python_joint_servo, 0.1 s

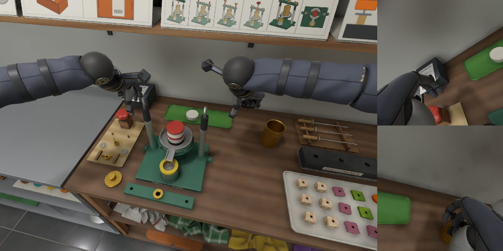R joints 98 24 -101 94 -119 92 -73, 599 -108 161, 0 0 -100, 81 -58 0, 37, tips 15 11 113, 15 82 114, 6 43 74, -10 40 66, -22 39 59. L joints 97 56 -99 107 61 -65 61, 586 250 163, 0 0 -100, -100 -4 0, 63, tips 15 -8 124, 24 -86 125, 6 -85 125, -10 -40 66, -21 -39 59. Torso joints 639. Base. Camera 130 10 570, 68 8 -73, 11 -99 0
right.servo_j([1.714, 0.417, -1.768, 1.646, -2.068, 1.601, -1.277])
right.gripper.move(0.037)
right.move_thumb(0.015, 0.011, 0.113)
right.move_index(0.015, 0.082, 0.114)
right.move_middle(0.006, 0.043, 0.074)
right.move_ring(-0.010, 0.040, 0.066)
right.move_little(-0.022, 0.039, 0.059)
left.servo_j([1.695, 0.976, -1.730, 1.870, 1.062, -1.138, 1.069])
left.gripper.move(0.063)
left.move_thumb(0.015, -0.008, 0.124)
left.move_index(0.024, -0.086, 0.125)
left.move_middle(0.006, -0.085, 0.125)
left.move_ring(-0.010, -0.040, 0.066)
left.move_little(-0.021, -0.039, 0.059)
torso.move(0.639)
base.move(0.000, 0.000, 0.000)

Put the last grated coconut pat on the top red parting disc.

right.servo_j([1.702, 0.544, -1.797, 1.689, -2.109, 1.537, -1.331])
right.move_thumb(0.016, 0.011, 0.114)
right.move_index(0.015, 0.083, 0.115)
right.move_ring(-0.010, 0.040, 0.065)
right.move_little(-0.021, 0.039, 0.059)
left.servo_j([1.655, 0.779, -1.707, 1.753, 0.990, -1.258, 1.291])
left.gripper.move(0.064)
left.move_index(0.024, -0.085, 0.125)
left.move_middle(0.006, -0.086, 0.125)
left.move_little(-0.021, -0.039, 0.060)
torso.move(0.641)
